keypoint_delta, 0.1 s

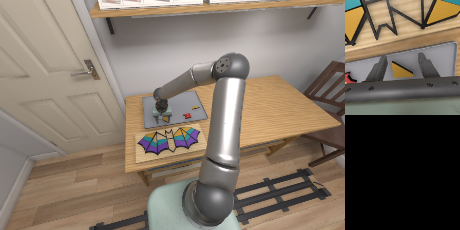R -61 668 503, 0 100 -1, -100 0 -7, 61. Base. Head -14 50. Camera 727, 0 77 64, 100 0 0

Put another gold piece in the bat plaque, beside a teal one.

R501505543499499499499499504 B500500500
